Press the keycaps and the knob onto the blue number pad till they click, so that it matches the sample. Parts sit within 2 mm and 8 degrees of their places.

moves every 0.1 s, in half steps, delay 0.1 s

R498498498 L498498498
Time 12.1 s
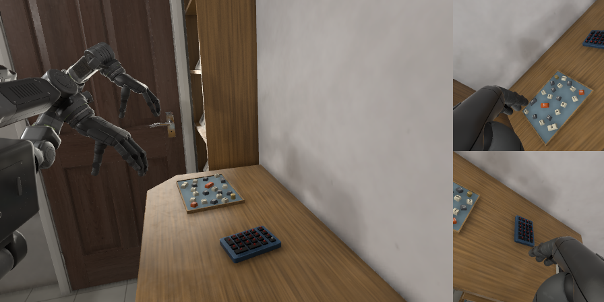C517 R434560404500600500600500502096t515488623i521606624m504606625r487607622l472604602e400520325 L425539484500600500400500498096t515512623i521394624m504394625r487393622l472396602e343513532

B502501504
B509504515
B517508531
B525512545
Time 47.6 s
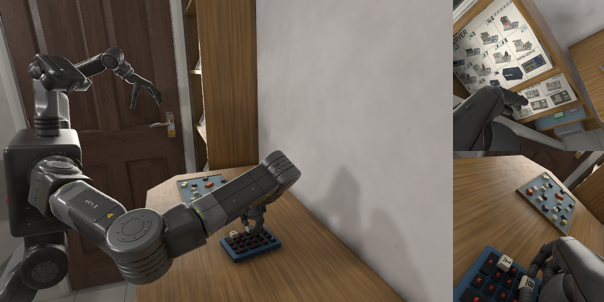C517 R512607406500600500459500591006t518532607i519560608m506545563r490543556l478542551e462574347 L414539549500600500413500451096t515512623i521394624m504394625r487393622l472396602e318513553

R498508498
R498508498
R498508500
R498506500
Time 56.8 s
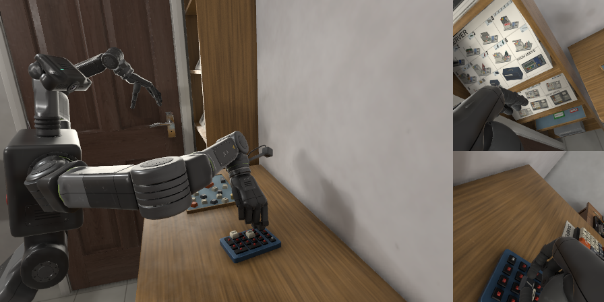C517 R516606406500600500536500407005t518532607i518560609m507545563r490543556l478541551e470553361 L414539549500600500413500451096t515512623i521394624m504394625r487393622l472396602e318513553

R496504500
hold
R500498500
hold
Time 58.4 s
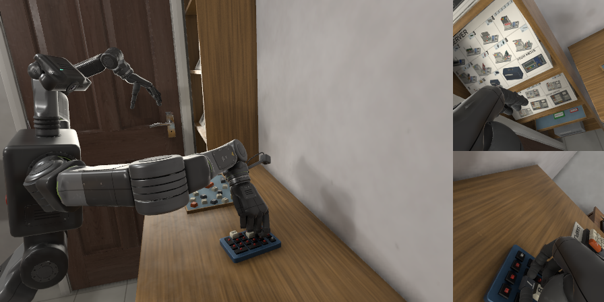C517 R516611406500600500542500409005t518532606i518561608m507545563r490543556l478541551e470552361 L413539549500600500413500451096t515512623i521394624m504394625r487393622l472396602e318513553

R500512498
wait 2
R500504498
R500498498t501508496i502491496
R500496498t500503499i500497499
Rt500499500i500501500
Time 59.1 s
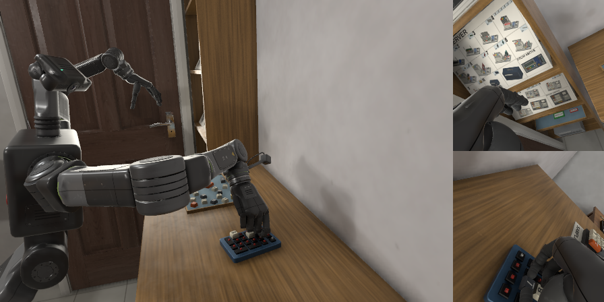C517 R516611406500600500542500409006t518532607i518561608m507545563r490543556l478541551e470552361 L414539549500600500413500451096t515512623i521394624m504394625r487393622l472396602e318513553

Rt500498500i500502500
Rt500498500
Ri500502500
R498496500m500499503r500498502l500499501
R498484500m500499507r500499504l500499503
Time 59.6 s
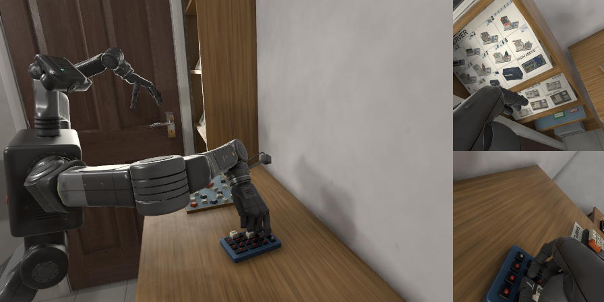C517 R517611406500600500542500409009t518530606i518563608m507545563r490543556l478541551e470552361 L414539549500600500413500451096t515512623i521394624m504394625r487393622l472396602e318513553

R496472502m500498507r500498507l501498507
R491462515500490500500m500500506
R485460534500478500500m500500505r500500504l500500503
R474466561500462500500r500500502l500500502e502476516
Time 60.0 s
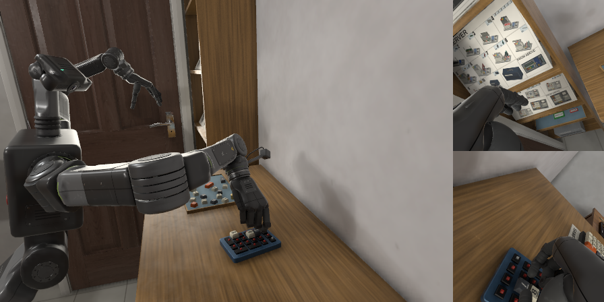C517 R516605408500600500546500411008t518530607i518563608m507543571r490541563l479539557e469550361 L414539549500600500413500451096t515512623i521394624m504394625r487393622l472396602e318513553

R462478586500448500500r500500502l500500502
R455490601500440500500r500499503
R456496603500438500500r500500502
R456498603502436500500r500499501e512488541
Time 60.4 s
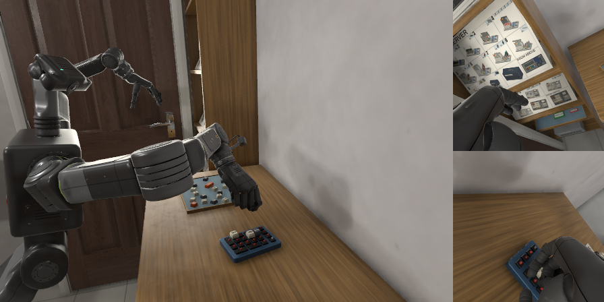C517 R509601424500600500573500431008t518530607i518563608m507543574r490541565l478539559e471547366 L414539549500600500413500451096t515512623i521394624m504394625r487393622l472396602e318513553

R456498605502436500500e510482543
R456498603502436500500
R455502601500436500500
R457512599502438500500
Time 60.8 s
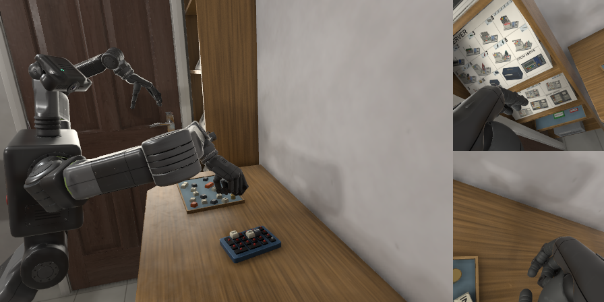C517 R500601447500600500596500473008t518530607i518563608m507543574r490540566l478539559e474544375 L414539549500600500413500451096t515512623i521394624m504394625r487393622l472396602e318514553

R461526594502442502500e512508543
R469534571502456502500e510510537
R480534544502472500500
R490528519502486500500
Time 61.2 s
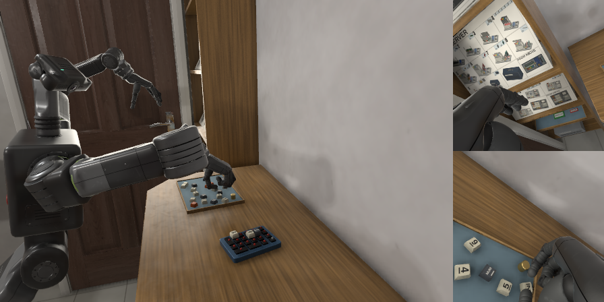C517 R491606467500600499599500513008t518530607i518563608m507543574r490540566l478539559e476545385 L414539549500600500413500451096t515512623i521394624m504394625r487393622l472396602e318513553

R496518504
R500506498
hold
hold
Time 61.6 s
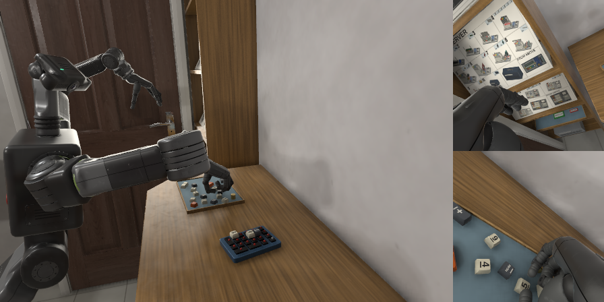C517 R490610469500600500598500520008t518530607i518563608m507543574r490540566l478539559e477547387 L414539549500600500413500451096t515512623i521394624m504394625r487393622l472396602e318513553

R500508498
R498518498
R498518498
R500510498
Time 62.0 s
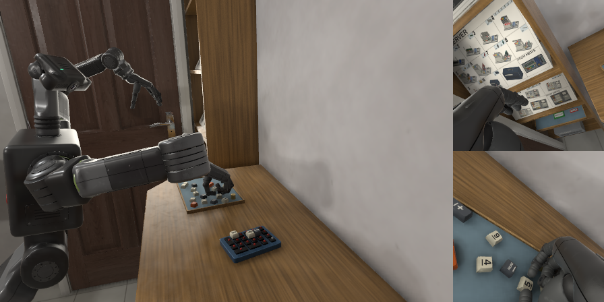C517 R490613469500600500598500519008t518530607i518563608m507543574r490540566l478539559e477549387 L414539549500600500413500451096t515512623i521394624m504394625r487393622l472396602e318513553

hold
hold
Rt500503500i500497500
R498498498t500505500i500494500
hold
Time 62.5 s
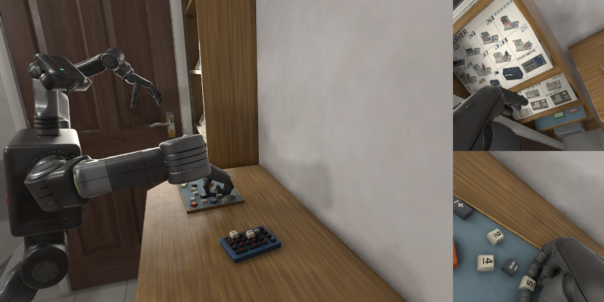C517 R490614469500600500598500520008t518530607i518563608m507543574r490540566l478539559e477549387 L414539549500600500413500451096t515512623i521394624m504394625r487393622l472396602e318513553

Rt500500499i500499499
Rt500503498i501496497m500500499r500500499
Rt501507496i502492495m500500497r500500497l501500497
Rt501510495i502490494
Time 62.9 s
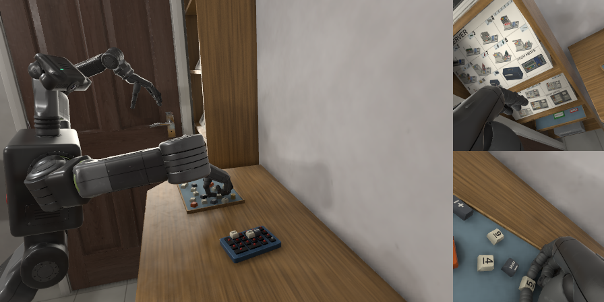C517 R490614469500600500598500519005t517532607i518560608m507543573r490540566l478539559e477549387 L414539549500600500413500451096t515512623i521394624m504394625r487393622l472396602e318513553

Rm500500497r500500497
Rt501511495i502489495m500500497r500500497l501501498
Rm500500497l501501498
Rm500500497r500500497l500500498
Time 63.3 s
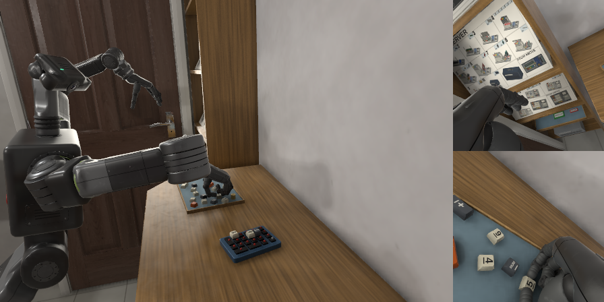C517 R490614469500600500598500520005t518532607i519560608m507543569r490540562l479540556e477549387 L414539549500600500413500451096t515512623i521394624m504394625r487393622l472396602e318513553

R500496498i501489494m500500497r500500497l500500498
R500486498
R500472496500502500500m500500497r500501498l500501498
R502462482500510500500
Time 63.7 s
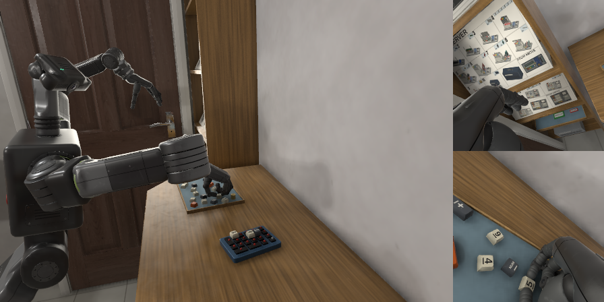C517 R490612469500600500598500519005t518532607i518560609m507543566r490540559l479540553e477548387 L414539549500600500413500451096t515512623i521394624m504394625r487393622l472396602e318513553

R509456463500522500500e490472481
R516454432500538500500m500501498r500501498l500501499
R523454405500554500500
R526472391500562500500
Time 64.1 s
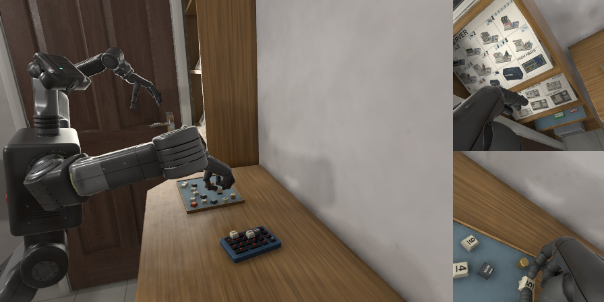C517 R492604462500600500600500503005t518532607i518560609m507544564r490541557l479541552e475544382 L414539549500600500413500451096t515512623i521394624m504394625r487393622l472396602e318513553

R528490389498564500500t501511494m500501500r499502499
R529498387498566500500e483504449
R529498387498566500500
R527498387498566500500e479500450
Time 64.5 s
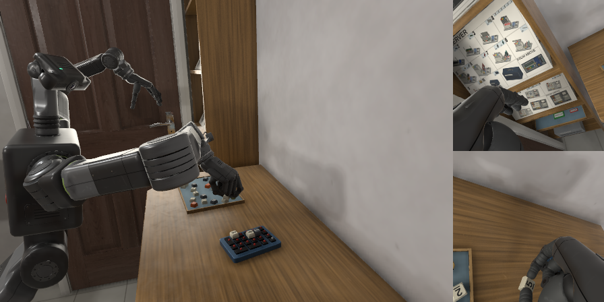C517 R499601435500600501588500452006t518532607i518560609m507545563r490543556l478542551e471546367 L414539549500600500413500451096t515512623i521394624m504394625r487393622l472396602e319514553

R527498387500566500500e475492452
R526500389498564500500
R524506397498560500500
R521516422498546500500
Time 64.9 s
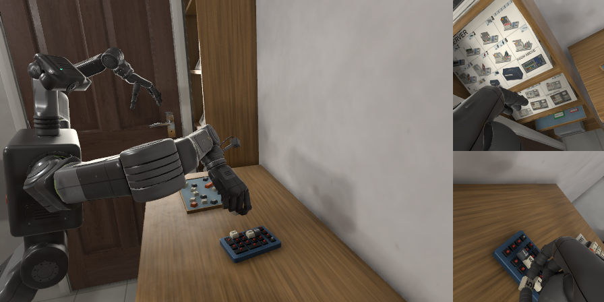C517 R505601412500600501556501417006t518532607i518560609m507545563r490543556l478542551e466547357 L414539549500600500413500451096t515512623i521394624m504394625r487393622l472396602e318513553

R513526449498530500500
R506524475498514500500
R499518494
R498508500500500498500
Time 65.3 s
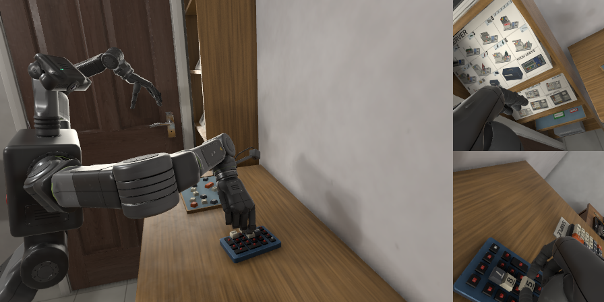C517 R508606402500600500539500408006t518532607i518560609m507545563r490543556l478542551e466549355 L414539549500600500413500451096t515512623i521394624m504394625r487393622l472396602e318513553

hold
hold
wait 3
R498498502
hold
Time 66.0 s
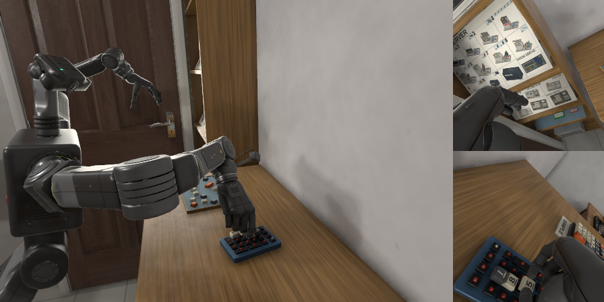C517 R508607402500600500539500408006t518532607i518560609m507545563r490543556l478542551e466550355 L414539549500600500413500451096t515512623i521394624m504394625r487393622l472396602e318513553

R498498502
hold
hold
hold
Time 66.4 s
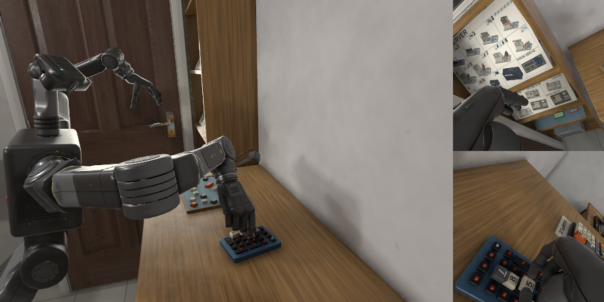C517 R508607402500600500539500408006t518532607i518560609m507545563r490543556l478542551e466550355 L414539549500600500413500451096t515512623i521394624m504394625r487393622l472396602e318513553

R500504500500498500500
R500508500500494500500
R500510498
R498508498
R498506500
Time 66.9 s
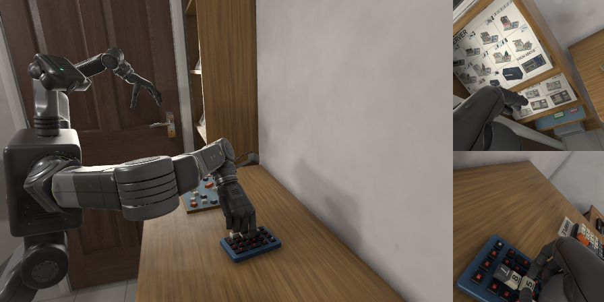C517 R508609402500600500542500409006t518532607i518560609m507545563r490543556l478542551e466551354 L414539549500600500413500451096t515512623i521394624m504394625r487393622l472396602e318513553

R498506500
R500508500
R500508500
R498510500
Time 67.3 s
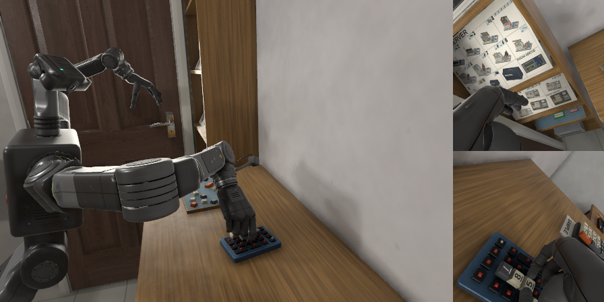C517 R508611402500600500542500409006t518532607i518560609m507545563r490543556l478542551e466551355 L414539549500600500413500451096t515512623i521394624m504394625r487393622l472396602e318513553

R498514500
R500514500
hold
hold
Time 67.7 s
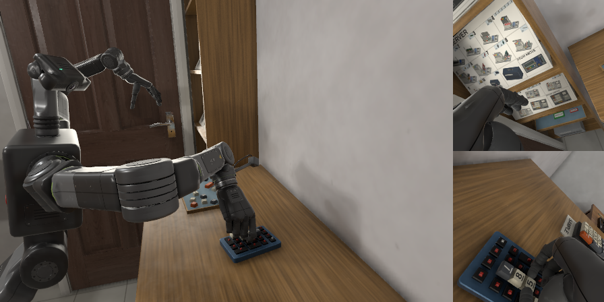C517 R508611403501600500542500409006t518532606i518561608m507545563r490543556l478542551e466552355 L413539549500600500413500451096t515512623i521394624m504394625r487393622l472396602e318513553

R500504498e500496500
R500496498t500508497i501491497e496492502
Rt500503499i500497499
Rt500500499i500501499
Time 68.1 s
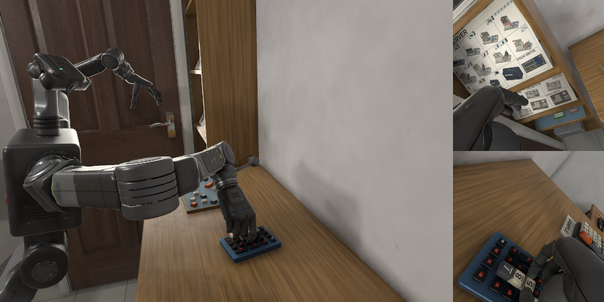C517 R508611402500600500542500409006t518532607i518560609m507545563r490543556l478542551e466551355 L414539549500600500413500451096t515512623i521394624m504394625r487393622l472396602e318513553

Rt500499499i500502499
Rt500498500i500503499
R498496500t500498500i500502500
R498494500m500500501
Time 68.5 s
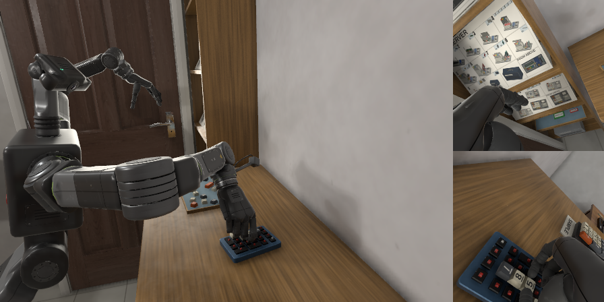C517 R508611402500600500542500409008t518531606i518563608m507545563r490543556l478542551e466550355 L414539549500600500413500451096t515512623i521394624m504394625r487393622l472396602e318513553

R498484500t500501500i500501500m500499505r500499502l500498504
R498474502t500501500m500498507r500498506l500499503
R496464518500494500500m500498508r500499504l501497504
R492458541500486500500m500500506r500497504l501499504
